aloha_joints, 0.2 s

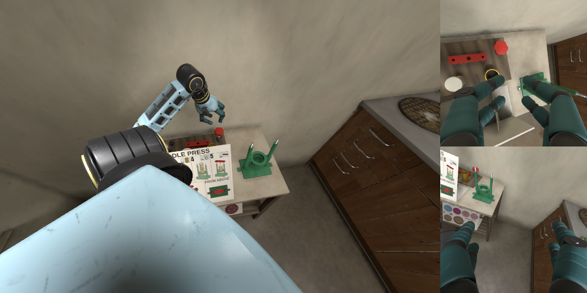R joints 0 60 29 110 -73 84 -153, 456 -335 453, 45 68 -58, 89 -33 31, 112, tips 19 -66 131, 19 66 131, -19 66 131, -19 -66 131. L joints -16 44 33 128 -125 100 -34, 394 423 307, 38 -2 -93, 70 -65 30, 26, tips 19 21 131, 19 -21 131, -19 -21 131, -19 21 131. Torso joints 860. Base. Head 49 54. Camera 100 54 750, 38 44 -81, 75 -66 0
[-0.281, 0.775, 0.582, 2.226, -2.177, 1.738, -0.586, 0.23, 0.019, 0.021, 0.131, 0.019, -0.021, 0.131, -0.019, -0.021, 0.131, -0.019, 0.021, 0.131, -0.003, 1.041, 0.498, 1.915, -1.282, 1.473, -2.676, 1.00, 0.019, -0.066, 0.131, 0.019, 0.066, 0.131, -0.019, 0.066, 0.131, -0.019, -0.066, 0.131, 0.860, 0.000, 0.000, 0.000, 0.849, 0.949]

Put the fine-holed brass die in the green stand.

[-0.349, 0.802, 0.596, 2.181, -2.224, 1.762, -0.435, 0.23, 0.019, 0.021, 0.132, 0.019, -0.021, 0.131, -0.019, -0.021, 0.131, -0.019, 0.021, 0.131, -0.005, 1.039, 0.497, 1.915, -1.284, 1.472, -2.677, 1.00, 0.019, -0.066, 0.131, 0.019, 0.066, 0.131, -0.019, 0.066, 0.131, -0.019, -0.066, 0.131, 0.861, 0.000, 0.000, 0.000, 0.847, 0.949]
